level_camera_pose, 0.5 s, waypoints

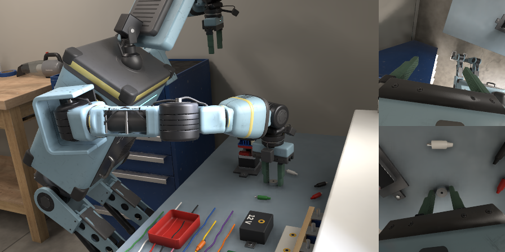R 203 582 1119, 0 100 1, 80 0 -60, 36. L 84 257 1657, 0 100 0, -33 0 -94, 110. Base. Camera 599, -3 33 94, 100 9 0
R551646530500600501580500440036 L521564664500600500467500406110 B500500500

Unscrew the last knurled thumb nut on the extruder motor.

R550625532499600501550501414036
